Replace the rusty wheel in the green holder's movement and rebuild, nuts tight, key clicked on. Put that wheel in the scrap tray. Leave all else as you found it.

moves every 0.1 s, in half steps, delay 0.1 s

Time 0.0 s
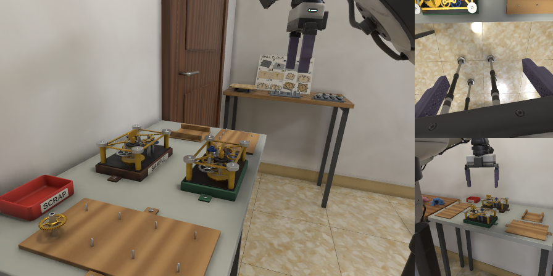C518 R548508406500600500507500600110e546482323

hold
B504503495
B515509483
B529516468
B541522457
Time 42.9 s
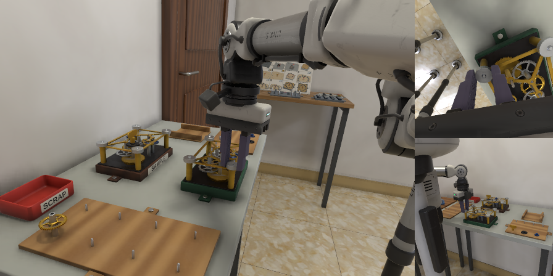C518 R513554371500600499408500539024e544495287

R499500503503386501500e497508499
R499500503503386501500e501500502
R499500503501386502500e497504499
R499500503501386502500e498502501
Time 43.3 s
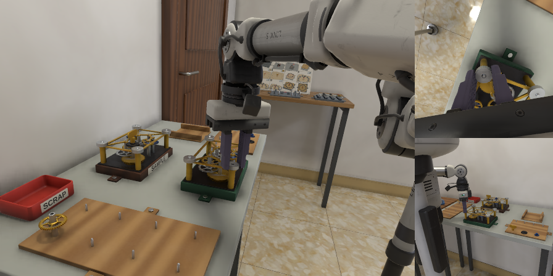C518 R513554371500600500410500456024e544495287

R499500503501388502500e498502501
R499500503503386501500e498506501
R499500503503386501500e500502500
R498500501500386500500e496506498
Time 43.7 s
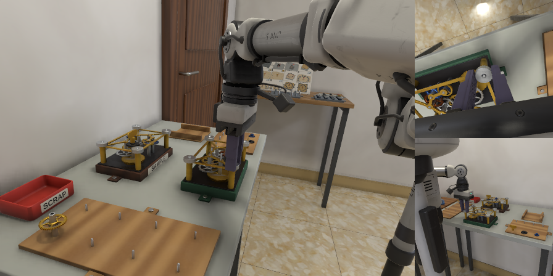C518 R513554371500600500473500404024e544495287

R498500501500386500500e501494502
R498500501501386502500e500500500
R498500501501386502500e503496501
R498500501501386502500e500500500
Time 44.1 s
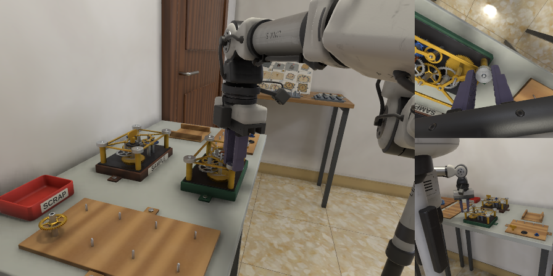C518 R513554371500600500554500416024e544495287

R498500501501386502500
R498500501502394499510e516466506
R498500501500434500506
R500500500500476500500
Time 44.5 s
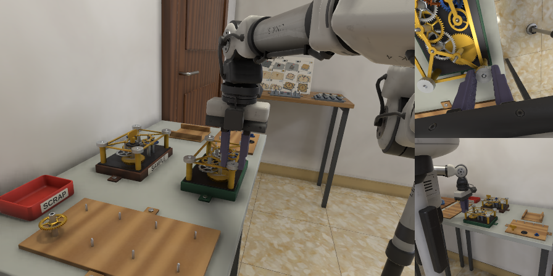C518 R513554372500600500598500479025e546491288

R500500500
R500500500501508502500
R500500500500548500500
R500500500500592500500
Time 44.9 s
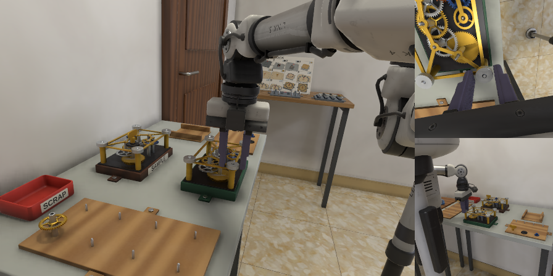C518 R513554372500600500597500477030e546490288

R500500500500614500500e475560488
R500500500498618501500
R500500500498618501500
R500500500500616500500e479556497
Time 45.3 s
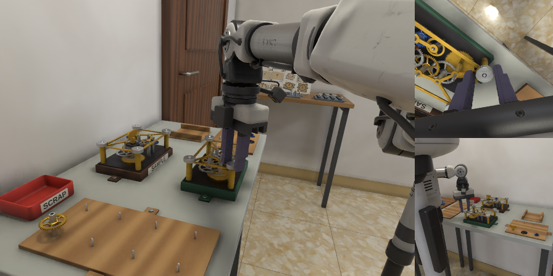C518 R513554372500600500548500412030e542501286

R500500500500616500500
R500502500500618500500e491520504
R500500500498618501500
R500500500498616501500e500498500
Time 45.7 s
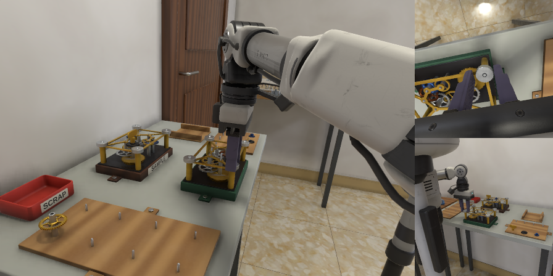C518 R513554371500600500464500407030e538510286

R500500500500618500500e498504501
R500500500500618500500e503494501
R500500500500618500500e501496502
R500500500498616501500e503490501
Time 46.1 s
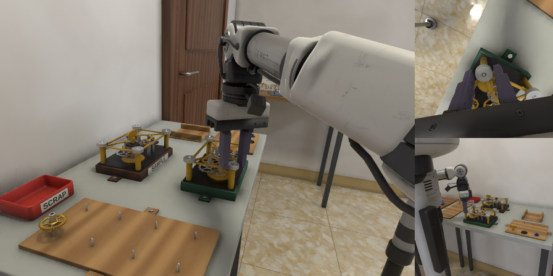C518 R513554372500600500405500468030e538510286

R500500500500616500500e498504501
R500500500499618498500e500496500
R500500500500618500500e498506501
R500500500498618501500e500498500
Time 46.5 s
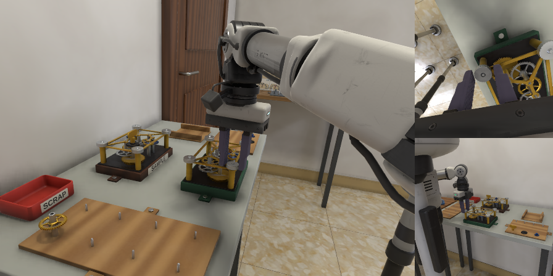C518 R513554372500600500414500552030e538510286

R500500500500618500500e499506498
R500500500500618500500e501496502
R500500500500616500500e498504501
R500500500498616501500e500498500
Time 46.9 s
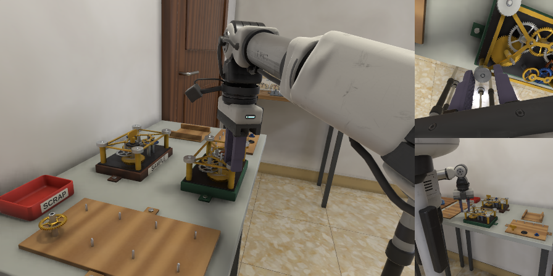C518 R513554372500600500484500599030e538510286

R500500500498618501500e495506503
R500500500498610501489e501492502
R500500500500570500500
hold
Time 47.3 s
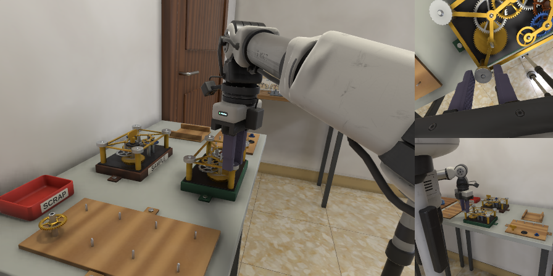C518 R513554372499600500561500580030e538510286

hold
hold
hold
R501500502500492500500
R501500502500452500500e508472502
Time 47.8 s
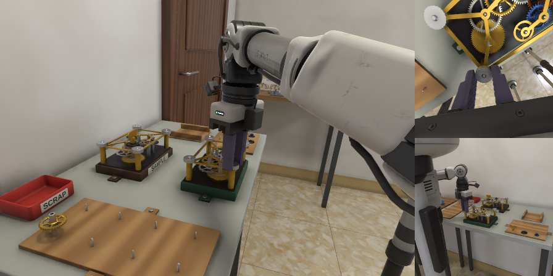C518 R513554371500600500564500577024e538510286

R501500502502408499500
R501500502502386499500
R501500502502382499500e524442503
R501500502502382499500
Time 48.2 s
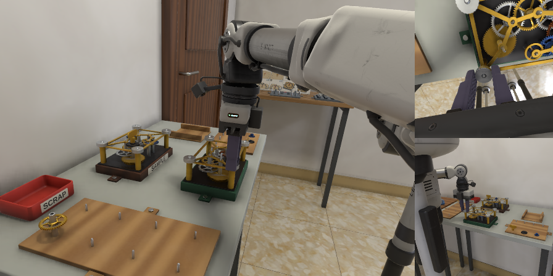C518 R513554371500600500514500599024e541502286

R501500502500382500500e512470504
R501500502500382500500e500500500
R501500502503382501500e500504500
R501500502503382501500e499506498
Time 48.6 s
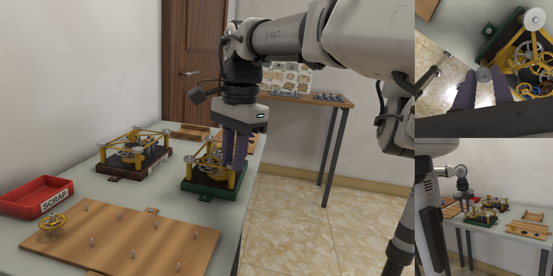C518 R513554371500600499433500574024e544495287

R499500503503382501500e502500499
R499500503503382501500e500504500
R499500503503382501500e500504500
R499500503501382502500e500500500
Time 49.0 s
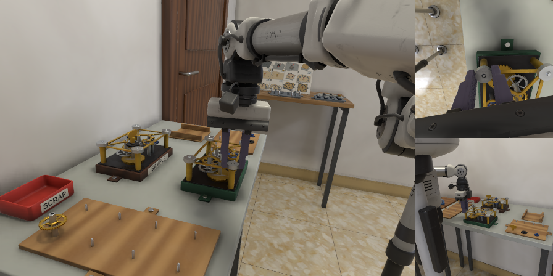C518 R513554371500600500400500496024e544495287

R499500503501380502500e497504499
R499500503503382501500e501498502
R499500503503382501500e498504501
R499500503500382500500e500498500
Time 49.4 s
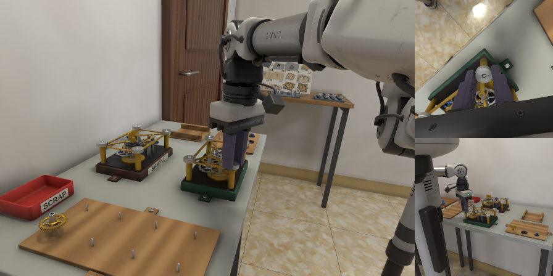C518 R513554371500600500439500421024e544495287

R498500501500382500500e498500501
R498500501501382502500e499504498
R498500501501382502500e500500500
R498500501501382502500e499504498
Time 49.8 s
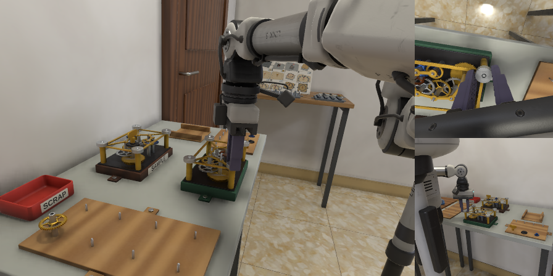C518 R513554371500600500521500402024e544495287

R498500501503382501500e504496502
R498500501503382501500e501500502
R498500501500390500510e503492501
R498500501500432500506
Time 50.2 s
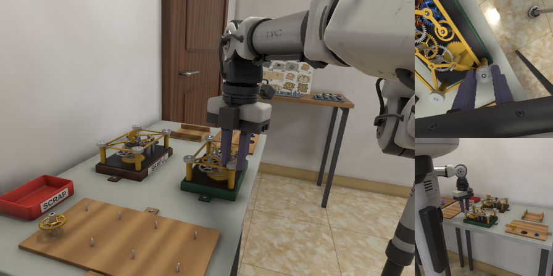C518 R513554371500600500589500454024e544495287

R500500500500474500500
hold
hold
hold
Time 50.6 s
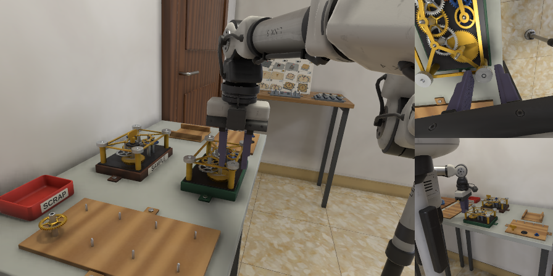C518 R513554372500600500599500483030e545493287

hold
hold
R500500500500548500500
R500500500500596500500
R498500501500614500500
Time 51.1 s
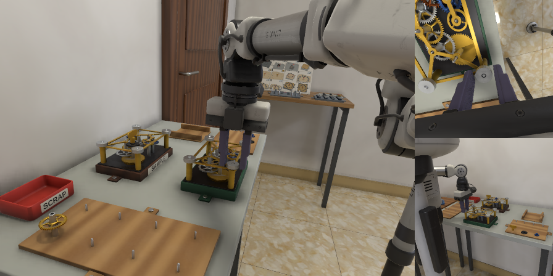C518 R513554371500600500592500460030e544495287

R500500500500614500500e477558494
R500500500500616500500
R500502500500616500500
R500502500498614501500e491518501
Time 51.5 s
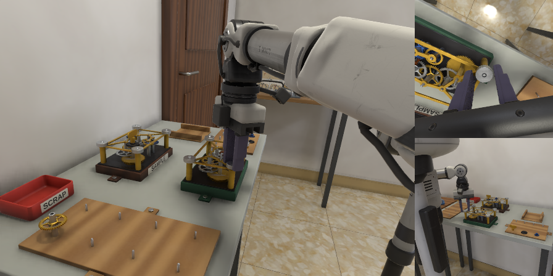C518 R513554371500600500530500405030e539507286

R501500502498614501500e496506501
R500498500500616500500e503492501
R500500500500616500500
R500500500500614500500e502498499
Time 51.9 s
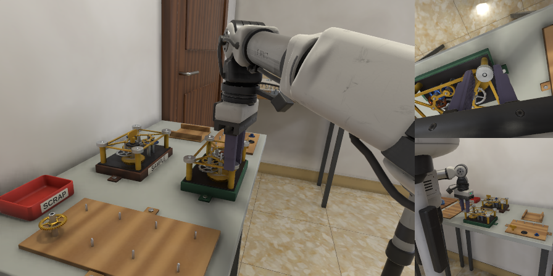C518 R513554371500600500448500415030e538509286

R500500500500616500500e500502500
R500500500500616500500e503494501
R500500500500616500500e498506501
R500500500498614501500e500498500
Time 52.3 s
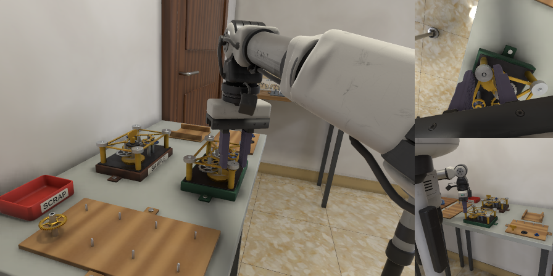C518 R513554372500600500401500484030e538510286

R500500500500614500500e498504501
R500500500500616500500e503496498
R500500500500616500500e498504501
R500500500498614501500e502494499
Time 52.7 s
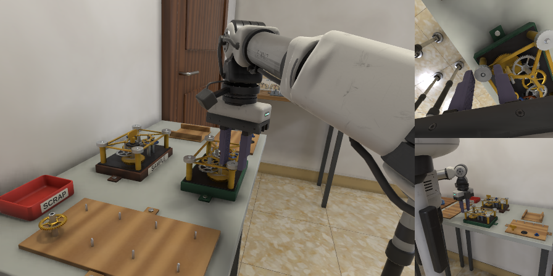C518 R513554372500600501423499564030e538510286

R500500500498614501500e497504502
R500500500497616499500e499498498
R500500500499616498500e497502502
R500500500500616500500e503494501
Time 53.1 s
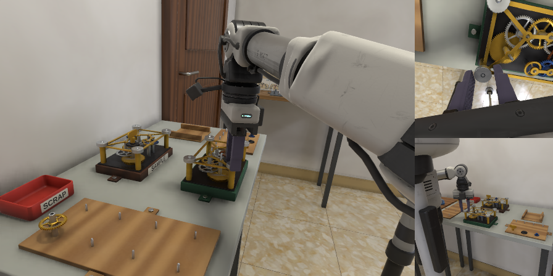C518 R513554372500600500498500600030e538510286

R500500500500616500500e497510499
R500500500500614500500
R498500501500606500489
R500502500500568500500
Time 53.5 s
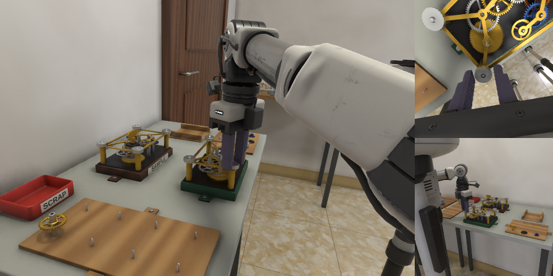C518 R513554372500600500573500568030e537513286

hold
R500500500498504501500
hold
R500500500500500500500
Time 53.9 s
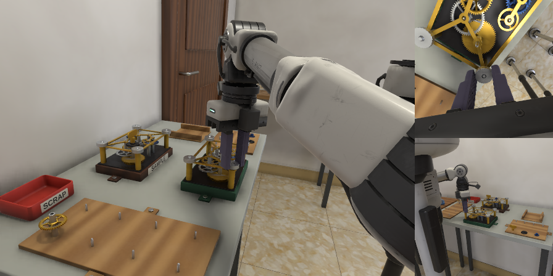C518 R513554371500600500586500551024e535517287

hold
hold
R500498500500452500500e509474496
R500498500500404500500
R500498500500386500500
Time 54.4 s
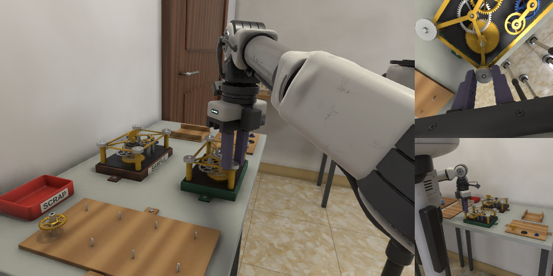C518 R513554371500600500571500570024e536515287

R503498501500386500500
R503498501500384500500e523444499
R501498502502384499500
R501498502502386499500
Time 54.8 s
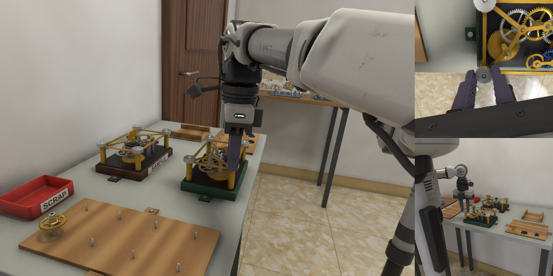C518 R513554371500600500493500600024e540504286

R501498502501386502500
R501498502501384502500e513472501
R501498502503384501500e506490501
R502498503503386501500e502500499
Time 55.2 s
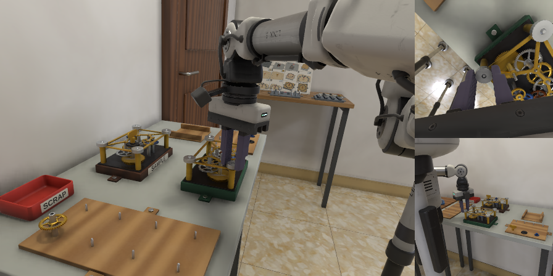C518 R513554371500600499420500560024e544495287

R501498504503386501500e499506498
R501498504503384501500e502500499
R499498503503384501500e499506498
R499498503501386502500e500500500
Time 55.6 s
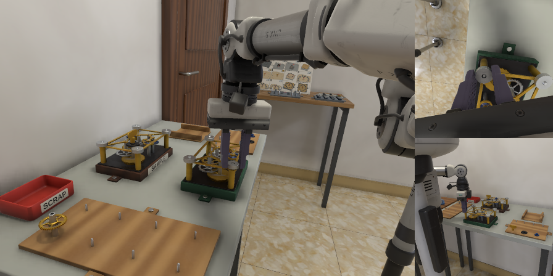C518 R513554371500600500402500479024e544494287

R499498503501386502500e500502500
R498498504501384502500e499502498
R498498504501384502500e500498500
R498498504501384502500e499502498
